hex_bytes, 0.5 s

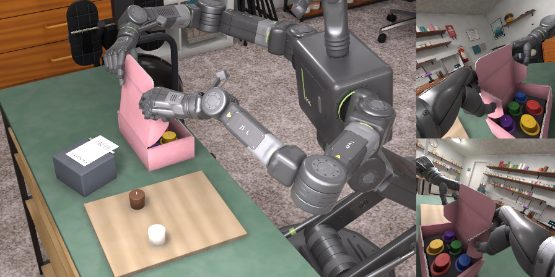R -222 818 1428, 13 78 -61, -36 -54 -76, 34, tips 18 13 125, 15 80 125, 6 44 74, -10 40 66, -21 39 60. L -139 821 1274, -43 79 45, 84 53 -12, 32, tips 18 -15 124, 15 -80 125, 6 -43 74, -10 -40 66, -22 -39 60. Base. Camera 988, 0 58 82, 100 0 0

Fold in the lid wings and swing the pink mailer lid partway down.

78F6009B764A8D367BAB67DF8048007FE8007FF8008008008008008008008008007A09DB97F9958DC8F89A67DB85E7FD8017CF802800800800800800800800800800800800800
